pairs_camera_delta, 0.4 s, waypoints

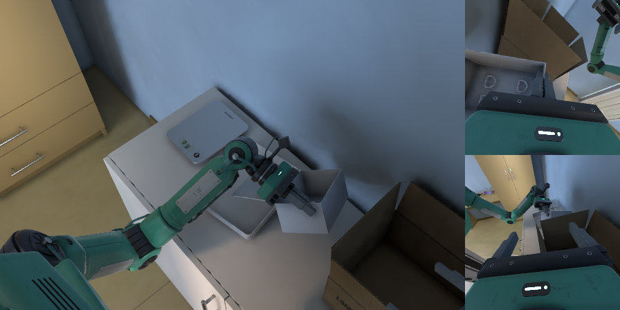R 321 234 828, -54 -44 72, 81 -51 30, 110. L 181 125 1108, 77 62 -11, -46 43 -78, 2. Camera 1987, -5 -58 -81

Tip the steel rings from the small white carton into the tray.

R: position x=+0 y=+0 z=+0 rotation rx=+0.0 ry=+0.1 rz=+0.0 | L: position x=-28 y=-35 z=-3 rotation rx=-13.7 ry=-8.0 rz=-9.2 grip=-1
